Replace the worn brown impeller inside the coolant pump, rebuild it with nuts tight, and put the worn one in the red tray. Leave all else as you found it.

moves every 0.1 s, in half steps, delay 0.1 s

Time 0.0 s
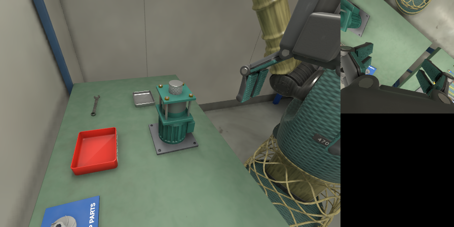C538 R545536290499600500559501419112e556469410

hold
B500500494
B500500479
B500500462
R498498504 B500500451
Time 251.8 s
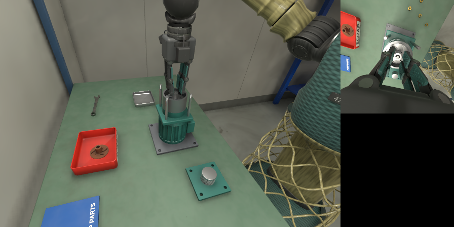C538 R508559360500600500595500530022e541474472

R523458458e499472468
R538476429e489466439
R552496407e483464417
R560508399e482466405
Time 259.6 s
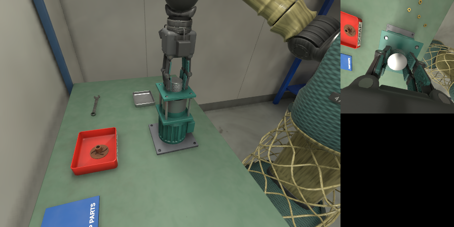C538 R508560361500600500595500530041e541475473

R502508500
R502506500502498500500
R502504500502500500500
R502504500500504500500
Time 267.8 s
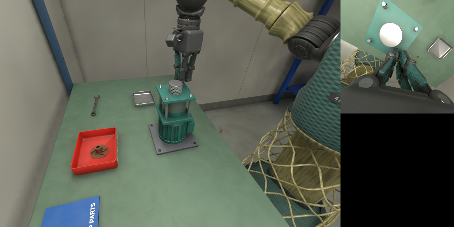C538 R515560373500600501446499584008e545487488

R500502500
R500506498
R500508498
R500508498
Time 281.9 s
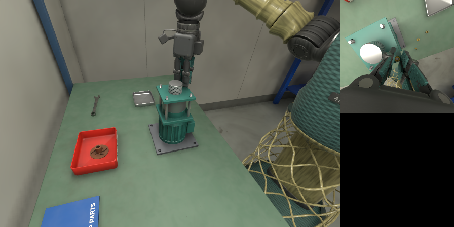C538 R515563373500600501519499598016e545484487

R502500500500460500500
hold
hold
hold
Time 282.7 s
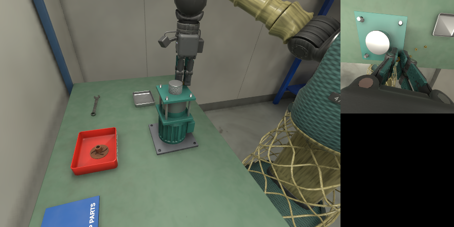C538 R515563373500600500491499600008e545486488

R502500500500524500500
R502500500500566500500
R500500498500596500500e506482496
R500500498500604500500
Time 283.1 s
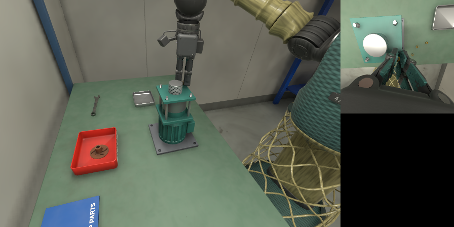C538 R515563373500600500523500597008e545484487

R500500498500606500500e507478493
R500500498500606500500
R500500500500606500500e509476493
R502500500500606500500
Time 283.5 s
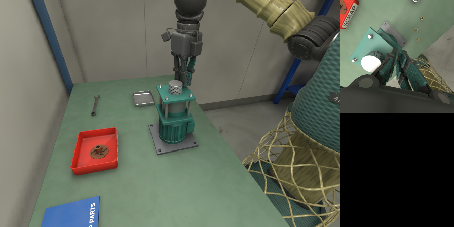C538 R515563373500600500585500552008e547478485

R502500498500606500500e509474489
R500500498500606500500
R500500498500606500500e509472487
R500500498500606500500
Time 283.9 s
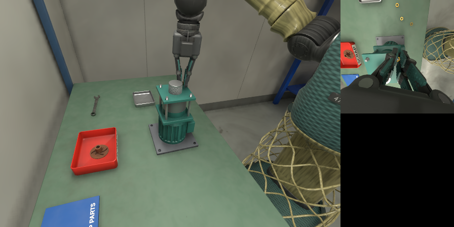C538 R515563373500600500597500476008e550472483

R500500498500606500500e513466485
R500500498500606500500
R500500498500608500500e514462481
R500500498500608500500
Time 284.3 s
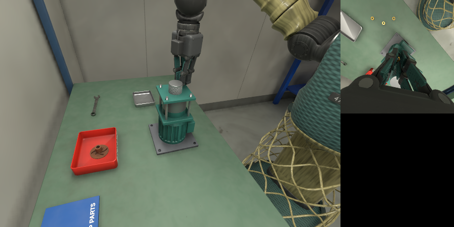C538 R515563373500600500551500414008e553464479

R500500498500608500500e520454474
R500500498502610500500e520454470
R500500498502612500500
R500500498500612500500e527444460
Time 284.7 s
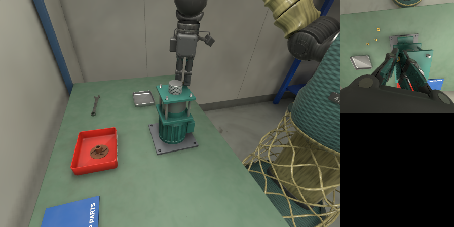C538 R515563373500600500472500404008e557454473

R502500498500614500500
R502500498500616500500e532438447
R502500498502614500500e533440441
R502500498502616500500e536438431
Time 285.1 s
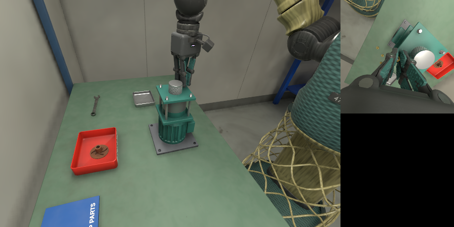C538 R515563373500600500409500458008e564441462

R502500498502618500500e540436422
R500500498502612500500
R500500498502574500500e527460442
hold
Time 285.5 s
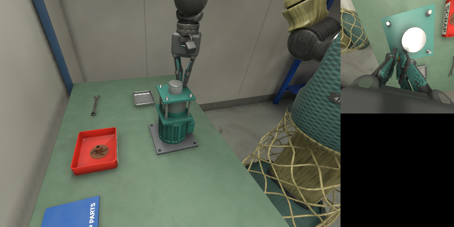C538 R515563373500600500407500537008e571430447

R500500500500504500500
hold
R500500498500498500510
R500500498500498500508
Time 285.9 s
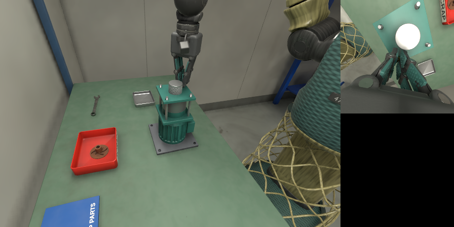C538 R515563373500600501410500543008e571430447

hold
R502498500
R502498500500494500500
R502500500500456500500e485520531
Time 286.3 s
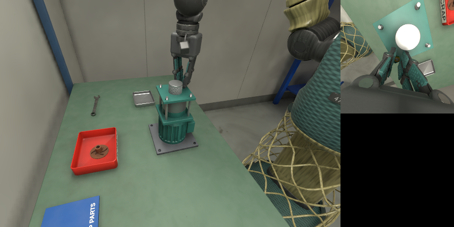C538 R515563373500600500409500542016e571430447

R500500500500412500500e467544563
R498500502500388500500e460560578
R500500500500384500500e460566576
R502500498500384500500
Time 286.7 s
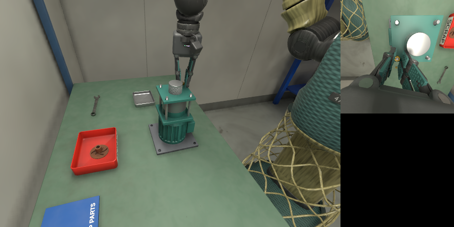C538 R514563373500600501402500478016e564441462

R502500498500382500500e465564559
R500500500500386500500
R500502500500388500500e470560547
R500500498500388500500
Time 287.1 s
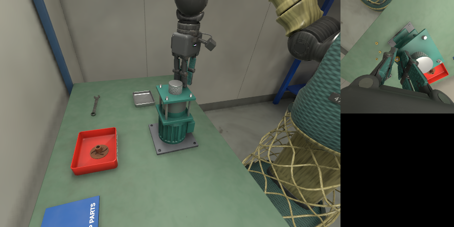C538 R514563373499600501453500412016e557454473

R502500498500390498500e475554534
R502500500500390498500
R500502500500392500500e480546526
R500500498500394500500
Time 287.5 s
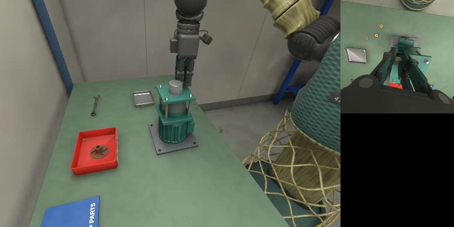C538 R515563373500600501533501406016e552465479

R502500498500394500500e484540519
R502498500500394500500
R500500500500394500500e487536517
R500500500500394500500
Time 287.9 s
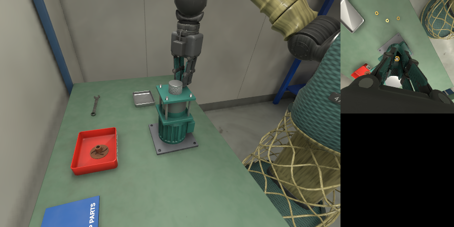C538 R515563373500600501590501457016e549473483

R500500498500394500500e489532515
R502500498500394500500
R502500498500392500500e489530511
R502500500500394500500
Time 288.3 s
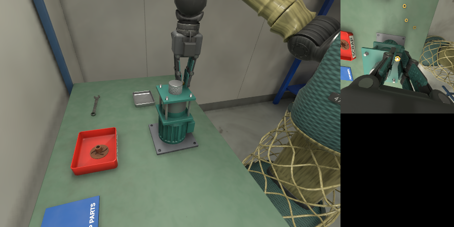C538 R515563373500600501594500534016e547479485

R500500500500394500500
R500498500500394500500e493526509
R502498498500394500500
R502500498500394500500
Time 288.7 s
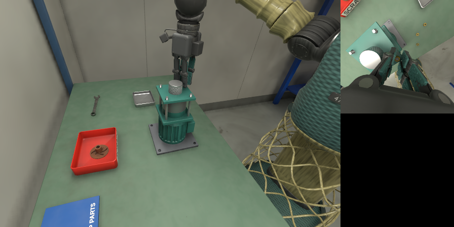C538 R515563373500600501541500591016e545484487

R500500500500412500500e495518506
R500500500500450500500
hold
hold
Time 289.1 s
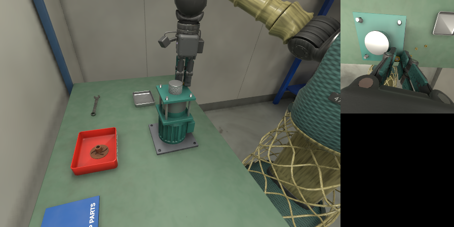C538 R515563373500600500491500600016e545487488

hold
R502500498500500500484
R502500500
hold
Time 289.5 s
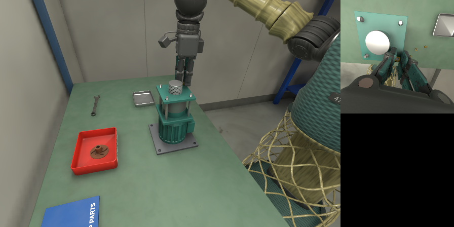C538 R515563373500600500491500600009e545487488

hold
R500498498500518500500
R502500498500558500500
R502500498500590500500e503486494
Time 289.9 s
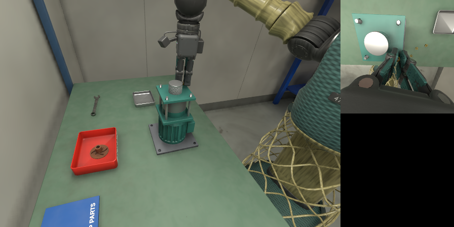C538 R515563373500600500510500600008e545485487

R502500498500604500500
R502500498500608500500
R502500498500606500500e507478493
R502500498500606500500
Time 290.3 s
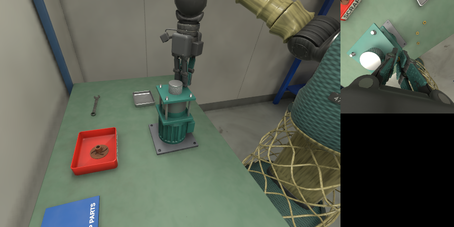C538 R515563373499600500577500564008e547481486

R502500500500606500500e507476491
R502500498500608498500
R502500498500608498500e509472489
R502500498500606500500
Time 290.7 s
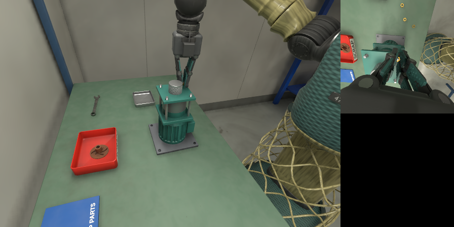C538 R515563373500600500599500489008e549475484

R502500498502606500500e511470487
R502500498502604500500
R502500498500606500500e513466483
R502500498500608500500
